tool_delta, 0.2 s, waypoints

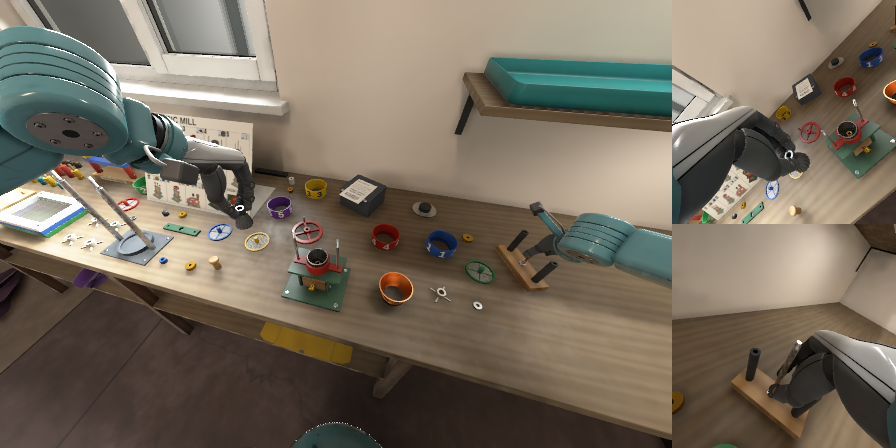R 500 449 350, -9 93 37, 97 0 24, 5, tips 15 32 124, 15 61 126, 6 44 74. L -168 251 291, 0 100 0, -32 0 -95, 8, tips 15 -35 124, 24 -59 125, 7 -58 125. Base. Head 0 45. Camera 524, 0 71 71, 100 0 0

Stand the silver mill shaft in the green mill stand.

R500500500500500500495t500504500i501494500m499500500 L500500500500500500492t501492498i499505498m500503499 B500500500
